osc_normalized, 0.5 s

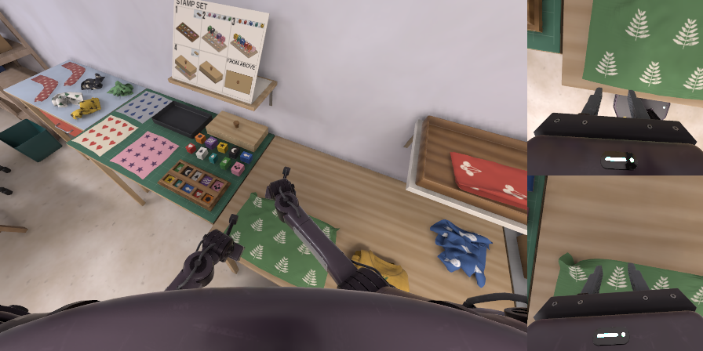R 543 -71 875, 35 -7 -93, -20 -98 0, 46. L 334 118 876, 22 -4 -97, -40 -91 -6, 46. Base. Head 0 55. Camera 126 1 1644, 57 0 -82, 0 -100 0

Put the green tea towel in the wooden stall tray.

[-0.035, 0.051, -0.116, 0.001, 0.023, -0.291, 0.16, -0.088, -0.235, -0.117, -0.041, 0.035, -0.067, 0.16, 0.000, 0.000, 0.000, 0.000, 0.000]
